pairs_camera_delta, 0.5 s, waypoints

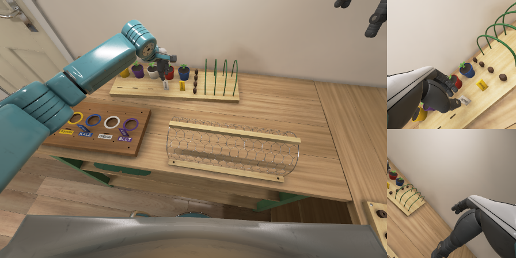R 320 -226 323, 0 53 85, 3 -85 53, 96, tips 15 -12 123, 21 106 124, 4 106 125. L -118 -215 648, 1 54 84, -7 84 -53, 16, tips 15 -31 125, 24 -62 126, 7 -62 126. Base. Head 2 58. Camera 543, 0 -53 -85

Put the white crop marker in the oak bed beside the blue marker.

R: position x=+0 y=+0 z=+0 | L: position x=+1 y=+15 z=+35 rotation rx=+0.5 ry=-0.4 rz=+0.1 thumb thumb_x=+0 thumb_y=+0 thumb_z=+0 middle middle_x=+0 middle_y=+1 middle_z=+0
